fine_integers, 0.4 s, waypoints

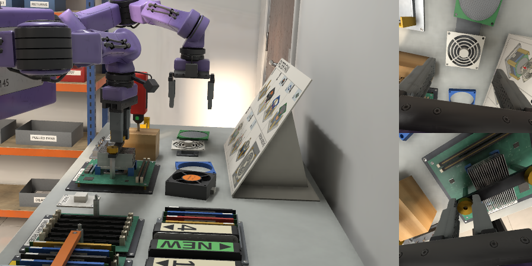R 352 72 89, 0 0 -100, -2 -100 0, 24. L 454 315 135, 0 -1 -100, 97 25 0, 94. Base. Camera 869 -1080 415, -26 94 -24, 96 28 4
35176,7207,8916,31384,-383,-29,2441,45418,31461,13474,19144,24809,-66,9387,0,0,0

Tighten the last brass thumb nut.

35173,7219,8910,31384,76,-31,3527,45427,31452,13469,19156,24827,-52,9387,1,0,-2
